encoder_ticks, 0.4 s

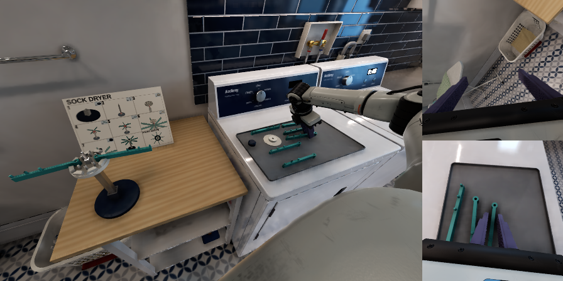R joints 87 77 -103 71 -119 83 108, 379 -729 22, -18 -53 -83, -95 31 0, 22. L joints -17 55 60 129 -118 98 -49, 382 538 209, 68 20 -71, -51 -56 -65, 128. Torso joints 398. Base. Camera 142 -43 478, 64 -39 -67, -52 -85 0
3033,2923,874,2854,697,2995,3282,22,1858,2669,2735,3518,710,3164,1488,128,398,0,0,2048

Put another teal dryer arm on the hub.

3033,2923,874,2854,697,2995,3281,0,1858,2669,2734,3518,710,3164,1488,128,398,0,0,2048
